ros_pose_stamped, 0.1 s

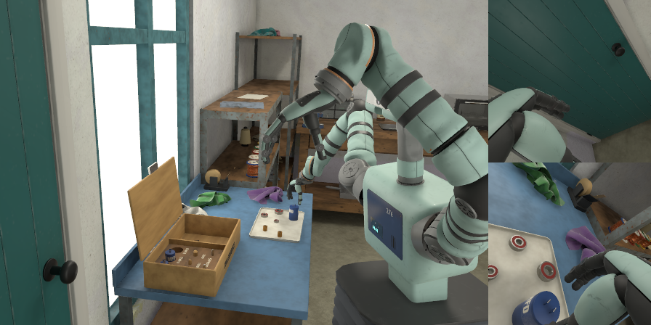R 134 -676 95, 0 -1 -100, 34 -94 0, 55, tips 13 6 105, 18 73 106, 3 73 105. L 465 289 568, 0 0 -100, -100 0 0, 81, tips 13 10 103, 18 -89 104, 3 -90 105. Base. Camera 683 955 758, -19 -94 -28, -98 19 3
right_pose: {position: {x: 0.1344, y: -0.6763, z: 0.0955}, orientation: {x: 0.985, y: 0.172, z: -0.002, w: 0.002}}
right_gripper: {position: 0.0548}
right_thumb: {thumb_x: 0.0129, thumb_y: 0.0057, thumb_z: 0.1048}
right_index: {index_x: 0.0178, index_y: 0.0731, index_z: 0.1056}
right_middle: {middle_x: 0.0033, middle_y: 0.0731, middle_z: 0.1053}
left_pose: {position: {x: 0.4654, y: 0.2891, z: 0.5683}, orientation: {x: 0.707, y: -0.707, z: 0.000, w: 0.001}}
left_gripper: {position: 0.0806}
left_thumb: {thumb_x: 0.0127, thumb_y: 0.0103, thumb_z: 0.1033}
left_index: {index_x: 0.0178, index_y: -0.0890, index_z: 0.1043}
left_middle: {middle_x: 0.0035, middle_y: -0.0895, middle_z: 0.1053}
base: {forward: 0.0000, left: 0.0000, turn_left: 0.000}

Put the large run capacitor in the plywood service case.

right_pose: {position: {x: 0.1344, y: -0.6765, z: 0.0903}, orientation: {x: 0.985, y: 0.172, z: -0.002, w: 0.002}}
right_gripper: {position: 0.0551}
right_thumb: {thumb_x: 0.0132, thumb_y: 0.0057, thumb_z: 0.1048}
right_index: {index_x: 0.0178, index_y: 0.0727, index_z: 0.1055}
right_middle: {middle_x: 0.0033, middle_y: 0.0728, middle_z: 0.1054}
left_pose: {position: {x: 0.4653, y: 0.2892, z: 0.5683}, orientation: {x: 0.707, y: -0.707, z: 0.001, w: 0.001}}
